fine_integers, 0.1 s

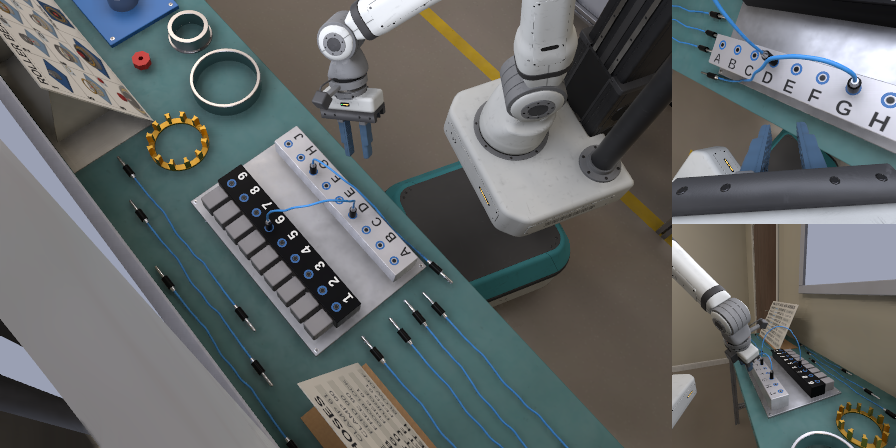R 432 1 102, 4 55 -84, 69 -62 -37, 28. Base. Camera 719 547 1195, -16 -35 -92, -93 37 2
43229,150,10220,-24186,-9477,-3362,2762,0,0,0

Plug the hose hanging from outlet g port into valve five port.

41344,4887,10144,-25801,-5212,-723,2762,-6,0,-1
